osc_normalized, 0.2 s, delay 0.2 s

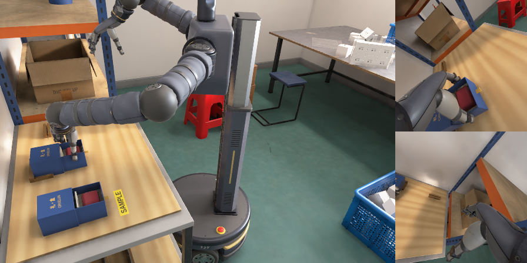R 439 40 313, 0 0 -100, 100 0 0, 96, tips 15 -12 123, 21 106 124, 4 106 125, -13 107 122, -28 104 102. L 498 372 68, 2 1 -100, -44 90 0, 80, tips 15 1 125, 23 -94 126, 7 -94 125, -10 -43 56, -22 -42 51. Base. Camera 82 1177 676, -1 -84 -54, -100 -1 4

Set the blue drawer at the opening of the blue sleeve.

[0.000, 0.000, 0.000, 0.000, 0.000, 0.000, -1.00, 0.000, 0.000, 0.000, 0.000, 0.000, 0.000, 0.000, 0.000, 0.000, 0.000, 0.000, 0.000, 0.000, 0.000, 0.000, 0.013, 0.011, 0.001, 0.000, 0.000, 0.000, -0.37, 0.000, 0.000, 0.000, 0.000, 0.000, 0.000, 0.000, 0.000, 0.000, 0.000, 0.000, 0.000, 0.000, 0.000, 0.000, 0.000, 0.000, 0.000]
